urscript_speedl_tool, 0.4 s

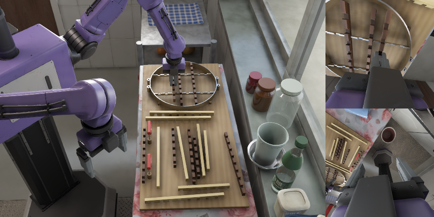R -147 682 477, 0 100 0, -69 0 -73, 94. L 38 1004 1112, 0 100 0, -100 0 -3, 9. Base. Camera 1074, -1 73 69, 100 1 0

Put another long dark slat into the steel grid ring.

speedl(in_tool([0.000, 0.000, 0.000, 0.00, 0.00, 0.00]), a=5) # right
rq_move(0) # right
speedl(in_tool([0.001, 0.000, 0.042, 0.00, -0.02, 0.02]), a=5) # left
rq_move(255) # left
set_base([0.000, 0.000, 0.000])
